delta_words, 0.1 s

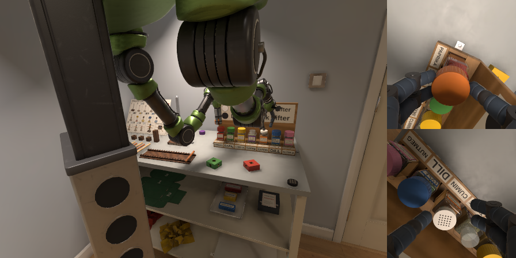R 398 326 969, 0 100 0, -88 0 -47, 50, tips 0 -34 146, 12 33 147, -12 33 147. L 139 310 1094, 7 100 3, 7 -3 100, 40, tips 0 29 145, 12 -28 147, -12 -28 147. Base. Camera 478, -2 31 95, 100 6 0

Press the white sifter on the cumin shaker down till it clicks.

R left 2 down 13 near 59 cw 2 open 1t500500500i500500500m500500500 L right 63 up 5 near 37 tipnear 1 ccw 4 tipleft 1 close 15t500495499i500505499m500505499 B500500500
